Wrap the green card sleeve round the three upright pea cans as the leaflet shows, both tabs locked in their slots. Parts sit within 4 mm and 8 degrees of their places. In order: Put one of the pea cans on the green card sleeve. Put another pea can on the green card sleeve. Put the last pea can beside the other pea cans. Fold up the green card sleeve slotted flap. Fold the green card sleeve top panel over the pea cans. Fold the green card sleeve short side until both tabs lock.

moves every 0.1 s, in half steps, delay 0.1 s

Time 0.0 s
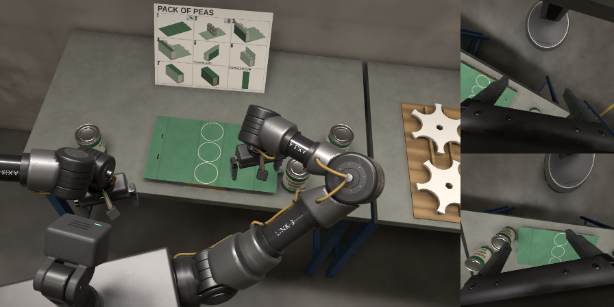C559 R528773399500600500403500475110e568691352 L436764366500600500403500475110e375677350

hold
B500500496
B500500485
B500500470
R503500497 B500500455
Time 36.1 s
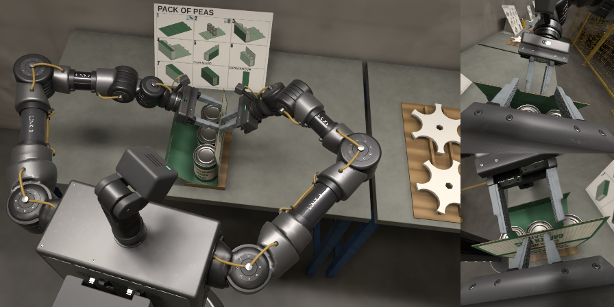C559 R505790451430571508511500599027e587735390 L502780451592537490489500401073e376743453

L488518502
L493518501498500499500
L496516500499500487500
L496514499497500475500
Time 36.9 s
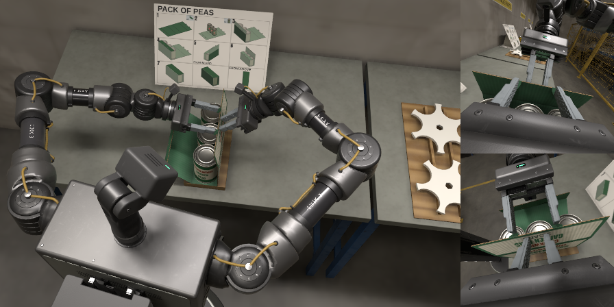C559 R505790451430571508511500599027e587735390 L501786451599512489489500401073e371763451

L512504498499500480500
L512502498
L509500499
L500500500
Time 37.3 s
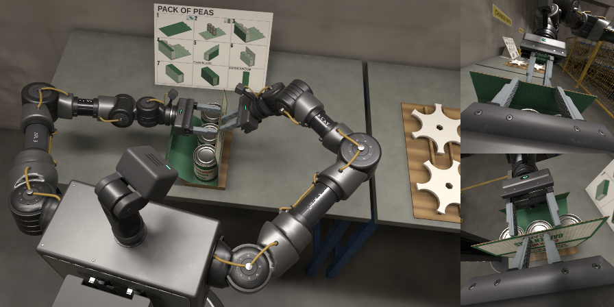C559 R506790451430571508511500599027e587735390 L503787451599503489489500401073e372769451

L482500501499500504500
L460502503500500506500
L437508507502500512500
L423516508503500514500e433466484
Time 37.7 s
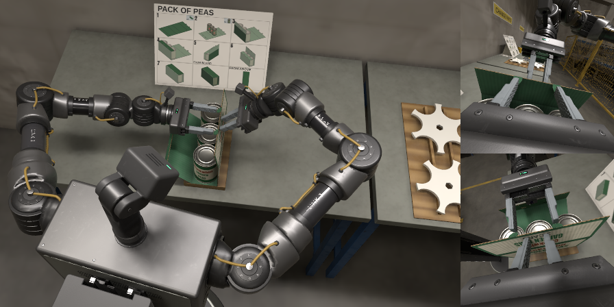C559 R505790451430571508511500599027e587735390 L496788452599508489489500401073e366767449

L406522510502500516500e421460477
L392528511501500518500
L387534513503500520500
L389536514503500520500
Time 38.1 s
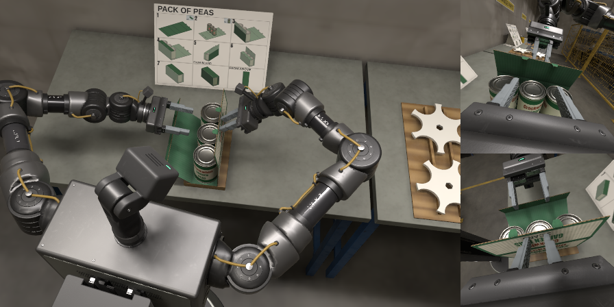C559 R505790451430571508511500599027e587735390 L476793454597520490490500401073e349759443

L390548512502500522500
L400558512502502522500
L435578506500502515500e473504481
L475594503e503528499
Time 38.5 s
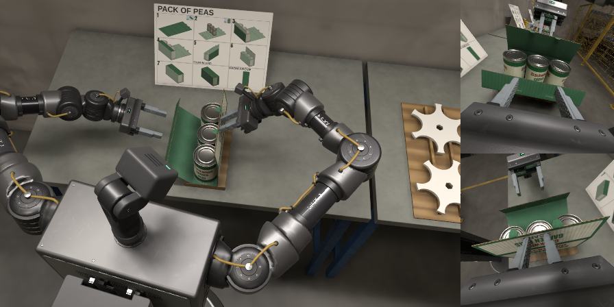C559 R505790451430571508511500599027e587735390 L457802456594532490490500401073e338757437

L500602500
L513590499
L532556496
R496500499 L546518493
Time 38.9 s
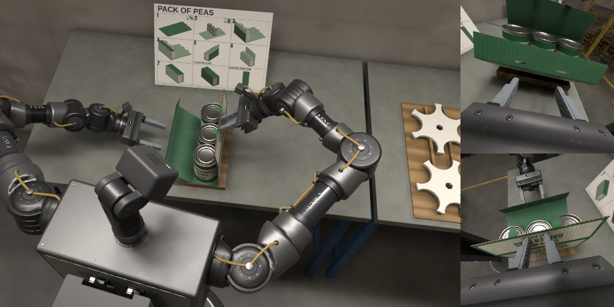C559 R505790451430571508511500599027e587735390 L459822456594533489489500401073e343766438

R487502499 L554476494
R478506502 L559450493
R466512504 L565446494501500503500
R460518503 L570456492
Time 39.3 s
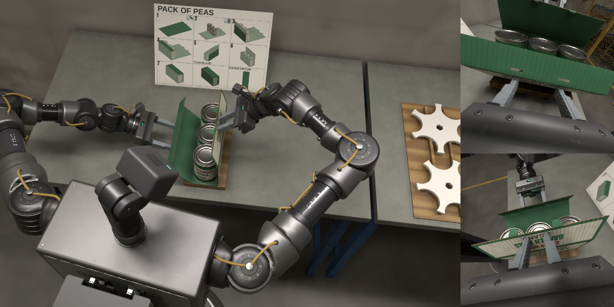C559 R502791451430571508511500599027e585735392 L471815455593534490489500401073e350765443

R462524504 L566472492500500500500e552488527
R466526504 L552484495
R473526502 L529492499
R480526503
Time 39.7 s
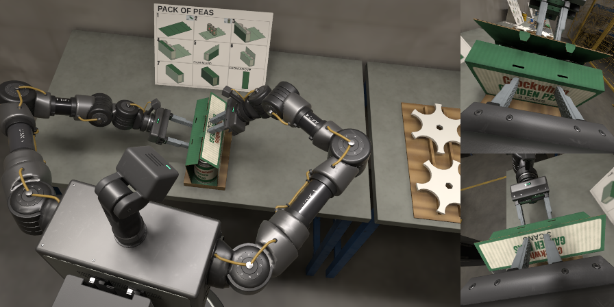C559 R495796452430571508511500599027e582739395 L482811454593534490489500401073e359763447

R485522500
R489518500 L498500499
R494516500
R496516500
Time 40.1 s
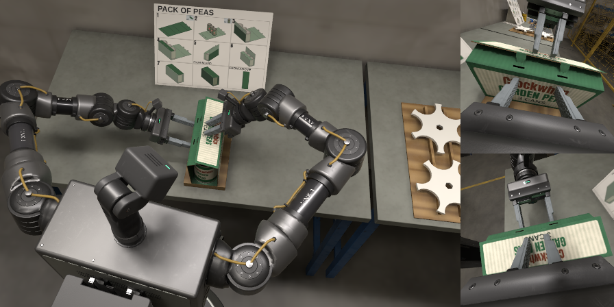C559 R493800452430571508511500599027e581741396 L481811454593534490489500401073e359763447

R496514500
R498512499
R498510499 L504500500
L509500499
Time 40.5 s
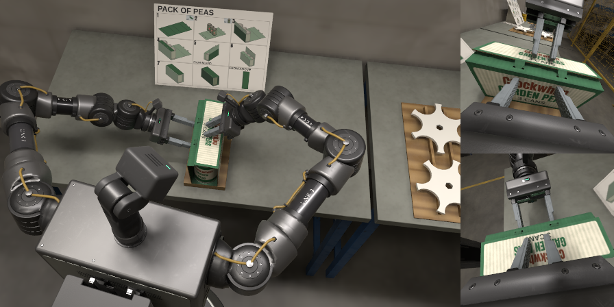C559 R493801452429570508511500599027e581742397 L482811453593534490489500401073e359763447

L513498499
L515498500
L512500498
hold
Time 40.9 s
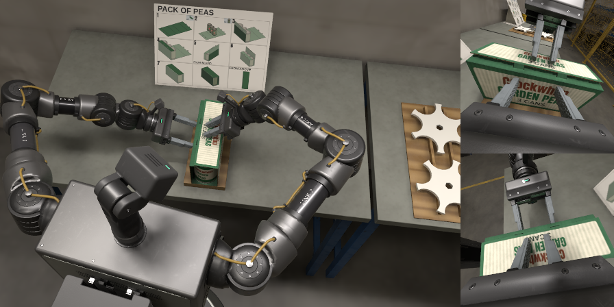C559 R493802452429570508511500599027e581742397 L484811453593534490489500401073e361763448

hold
hold
R498506499 L502500501
R498508499
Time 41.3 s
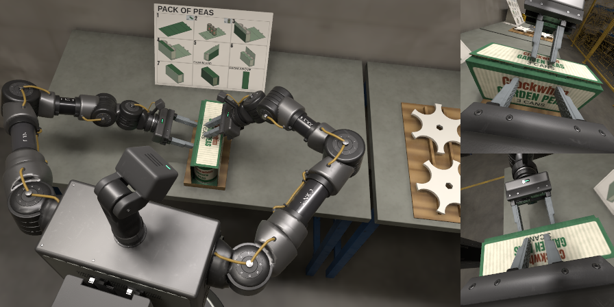C559 R493802452430571508511500599027e581742397 L484811453593534490489500401073e361764448

R497512501
R497514501
hold
hold
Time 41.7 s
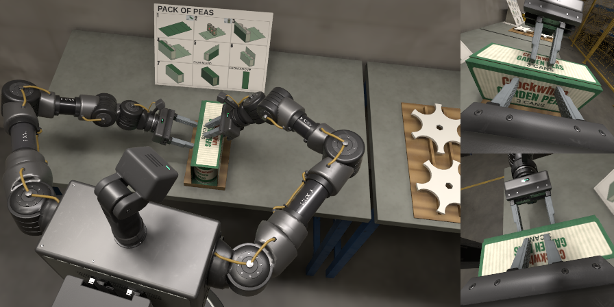C559 R493802452429570508511500599027e581743397 L484810453593534490489500401073e361763448

hold
R507494499 L483496504
R516476498499500497530 L463490507501500503514
R536454497 L443474507501500509500
R551444492501500498540 L436458504502500516529
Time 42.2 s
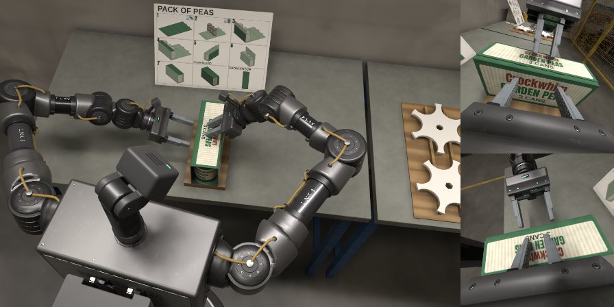C559 R495800452430571507511500599027e582741396 L479809454593535490489500401076e358762447

R565438489500500500540 L431446505503500520500
R568438491500500500540 L432446507502500522513
R561446494500500500540 L439454508503500520500e461428478
R545460496500498500534 L452466507501500518500e474444483
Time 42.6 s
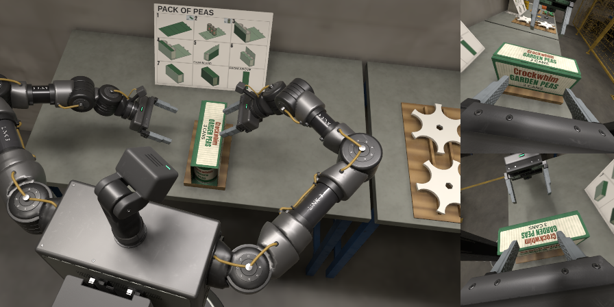C559 R509786450430571508511500599090e589732388 L464798455587549491490500401110e345746441

R522478498 L473482504
R509492499
L500500500
hold
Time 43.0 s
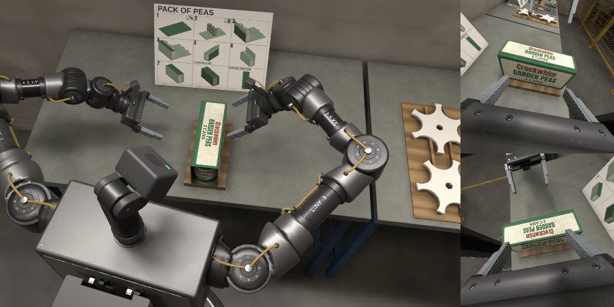C559 R512783450430571507510500599110e589730386 L460796456584553491490500401110e344743440

hold
hold
hold
hold
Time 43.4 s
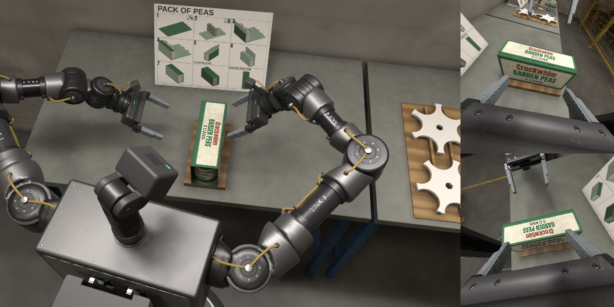C559 R512783450430571507510500599110e589730386 L460796456584553491489500401110e344743440

hold
hold
hold
hold
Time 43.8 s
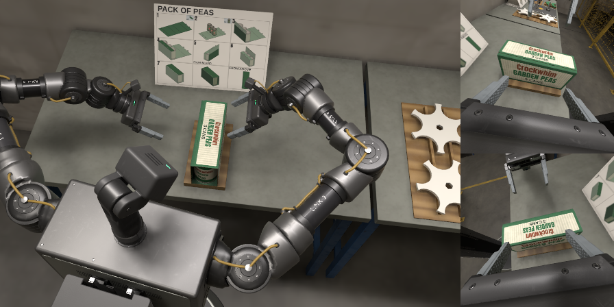C559 R512783450430571507510500599110e589730386 L460796456584553491489500401110e344743440

hold
hold
hold
hold
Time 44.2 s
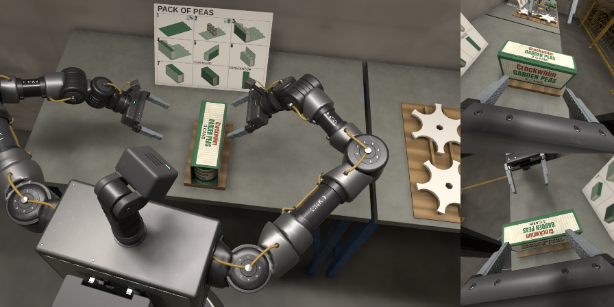C559 R512783450430571507510500599110e589730386 L460796456584553491489500401110e344743440

done
